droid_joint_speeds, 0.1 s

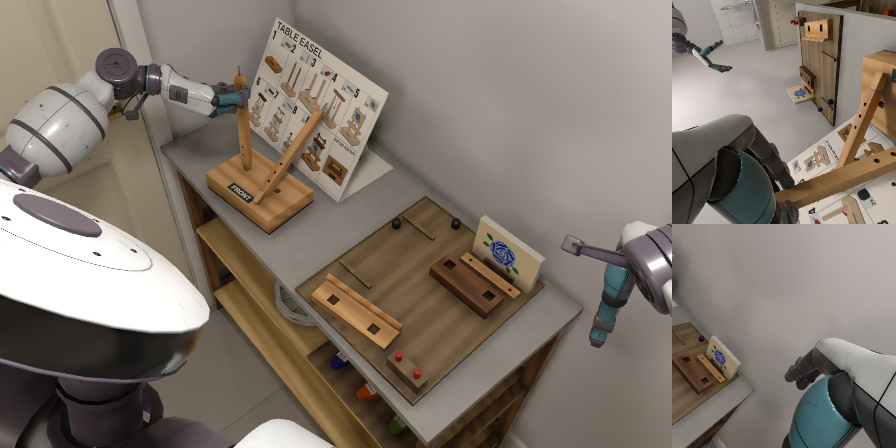R joints 9 110 12 127 81 -54 50, 576 -387 421, 0 0 -100, 100 0 0, 119, tips 21 -14 152, 30 130 154, 6 130 155. L joints 45 57 -16 83 121 -56 -141, 804 457 280, 91 -22 -35, 22 97 -3, 14, tips 22 -39 153, 30 -73 155, 6 -74 154. Torso joints 522. Base. Camera -27 -307 1129, 55 34 -76, 52 -86 0

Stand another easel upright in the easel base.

[0.00, 0.00, 0.00, 0.00, 0.00, 0.00, 0.00, 0.00, 0.000, 0.000, 0.000, 0.000, 0.000, 0.000, 0.000, 0.000, 0.000, -0.03, -0.02, 0.01, -0.01, -0.01, 0.00, -0.03, 1.00, 0.000, 0.000, 0.000, 0.000, 0.000, 0.000, 0.000, 0.000, 0.000, 0.000, 0.000, 0.000, 0.00]
